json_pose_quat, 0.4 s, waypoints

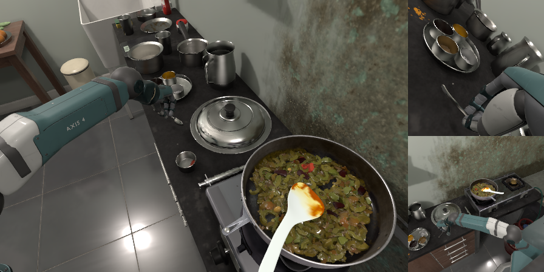R 104 749 67, 3 2 -100, 4 100 2, 0, tips 16 39 123, 21 53 125, 5 51 124. Camera 482 286 589, -32 58 -74, 92 38 -10
{"arm": {"position": [0.104, 0.749, 0.067], "rotation": [0.014, 0.020, 1.000, 0.009], "gripper": 0.000, "thumb": [0.016, 0.039, 0.123], "index": [0.021, 0.053, 0.125], "middle": [0.005, 0.051, 0.124]}}

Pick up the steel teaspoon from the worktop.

{"arm": {"position": [0.090, 0.751, 0.023], "rotation": [0.024, -0.004, 1.000, -0.002], "thumb": [0.016, 0.052, 0.118], "index": [0.020, 0.045, 0.122], "middle": [0.004, 0.045, 0.122]}}
